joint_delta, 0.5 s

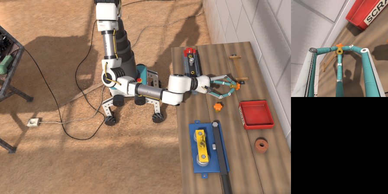R joints -4 38 32 86 -94 47 -54, 613 -552 890, 92 16 -36, -36 -6 -93, 16, tips 0 -13 199, 12 8 198, -12 8 198. Torso joints 322. Base. Camera 294 -1316 1865, -8 60 -80, 99 0 -11

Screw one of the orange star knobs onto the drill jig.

R498495500498503498491485t501513496i476488490m526489488 B500500500
